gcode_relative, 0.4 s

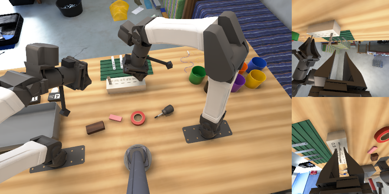R 331 -66 875, 1 31 -95, -100 4 1, 20. L 301 153 938, 63 -46 -63, 59 81 1, 27. Camera -94 -12 1429, 50 -9 -86, -18 -98 0

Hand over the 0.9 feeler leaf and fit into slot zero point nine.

T1 G91 G1 X-2.2 Y-13.2 Z34.6 A-0.5 B0.2 C0.1 S20.0
